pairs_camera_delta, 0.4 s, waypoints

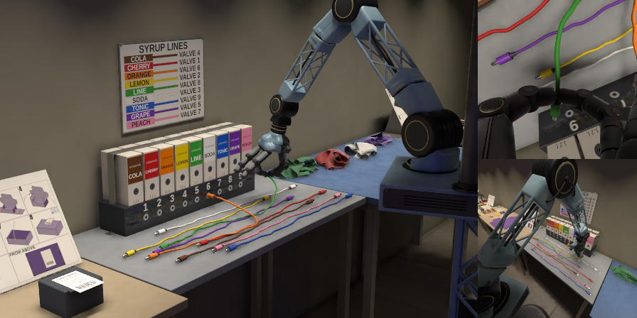R 107 64 2548, -22 94 27, -89 -7 -46, 0, tips 0 -14 158, 30 114 165, 0 9 161, -30 114 165. Base. Camera 781, 0 -97 -24

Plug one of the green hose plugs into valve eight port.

position x=-37 y=+34 z=-20 rotation rx=-1.0 ry=-20.8 rz=-4.0 grip=+1 thumb thumb_x=+0 thumb_y=+4 thumb_z=-2 index index_x=+0 index_y=-1 index_z=+0 middle middle_x=+0 middle_y=-6 middle_z=-3 ring ring_x=+0 ring_y=+0 ring_z=+0 | base forward=+0 left=+0 turn_left=+0.0
